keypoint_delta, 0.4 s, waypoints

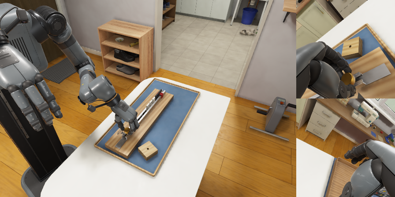R -245 306 336, 0 100 0, 76 0 -65, 96, tips 17 -13 122, 29 106 123, 6 107 125, -18 107 121. L -91 671 575, -1 100 2, -93 -2 37, 21, tips 17 -28 123, 25 -67 125, 6 -65 125, -13 -40 61. Base. Camera 1541, 0 65 76, 100 0 0

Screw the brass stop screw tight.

R500500501500499499500499499 L500500502533500508472499489t500495499i500506499m500503499r500499498 B500500500
